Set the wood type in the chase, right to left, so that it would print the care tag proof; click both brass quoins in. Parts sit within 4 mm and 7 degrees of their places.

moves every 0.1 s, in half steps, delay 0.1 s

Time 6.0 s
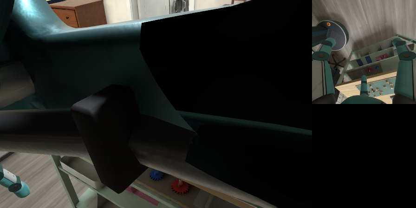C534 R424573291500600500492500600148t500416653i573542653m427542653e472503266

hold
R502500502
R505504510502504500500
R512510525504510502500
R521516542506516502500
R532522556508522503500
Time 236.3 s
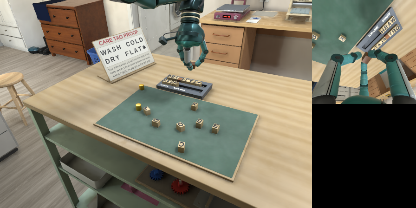C534 R526584439508598520525479595022t500484651i518510652m481511652e477512402

R477460557483390492500
R482464554479396490500
R490468547481412489500
R495478537486430490500
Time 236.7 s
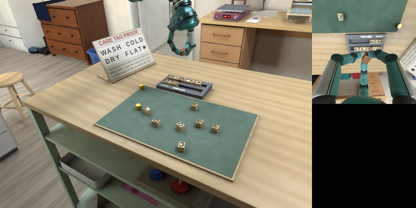C534 R521575451501599510447492584022t500484651i518510652m481511652e469511410

R499488524495450492500
R501496513498466494500
R503500505501482497500
hold
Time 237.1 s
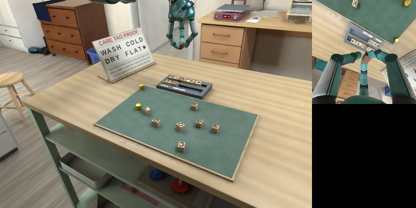C534 R521572457504600504417501556022t500484651i518510652m481511652e465515412

hold
hold
hold
hold
hold
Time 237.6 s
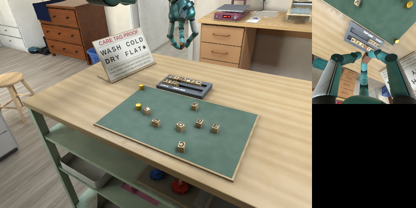C534 R521572457505600505416501554022t500484651i518510652m481511652e464516411

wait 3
R500506500e500508500
R500518500e500520500
R500532500e500532500
R500544500e500540500
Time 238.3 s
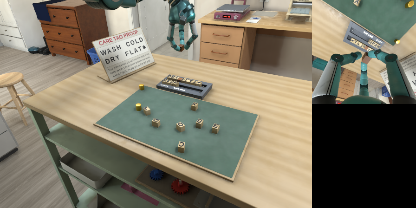C534 R521575457505600505416501554022t500484651i518510652m481511652e464518411

R500554500e500542500
R501552502e500542500
R501542502e500542500
R500542500e500544500
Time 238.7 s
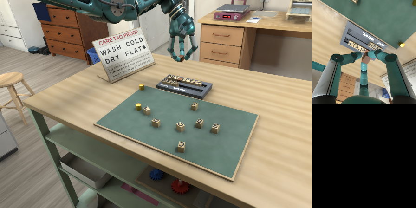C534 R521586458505600505416501554022t500484651i518510652m481511652e464526411

R500542500e500544500
R500544500e500546500
R500542500e499546498
R500544500e499546498
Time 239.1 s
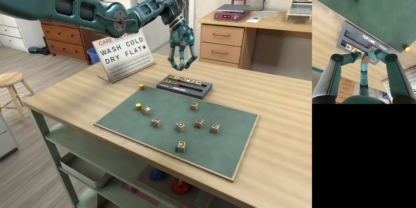C534 R521595458505600505416501554022t500484651i518510652m481511652e464536411

R500546500e500546500
R500546500e500546500
R500544500e500546500
R500540500e500546500
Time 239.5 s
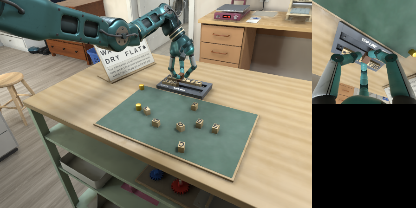C534 R521605457505600505416501554022t500484651i518510652m481511652e464546411

R500530500e500544500
R500516500
hold
hold
